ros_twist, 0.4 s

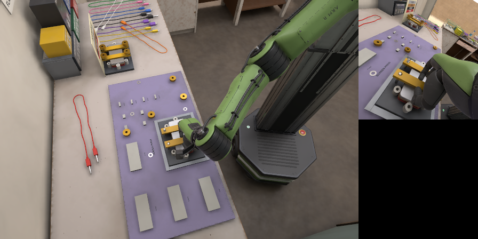R 391 -601 55, 3 -14 -99, -93 -38 2, 9, tips 16 30 106, 18 63 108, 7 45 62, -10 43 56. Base. Camera 703 -580 728, -51 -6 -86, -12 99 1

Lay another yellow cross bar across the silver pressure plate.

twist: {linear: {x: 0.000, y: -0.001, z: -0.017}, angular: {x: 0.01, y: -0.02, z: 0.00}}
gripper: {position: 0.000}
thumb: {thumb_x: 0.004, thumb_y: -0.002, thumb_z: 0.002}
index: {index_x: 0.000, index_y: 0.000, index_z: 0.000}
middle: {middle_x: 0.000, middle_y: 0.000, middle_z: 0.000}
ring: {ring_x: 0.000, ring_y: 0.000, ring_z: 0.000}
cmd_vel: {linear: {x: 0.000, y: 0.000}, angular: {z: 0.000}}
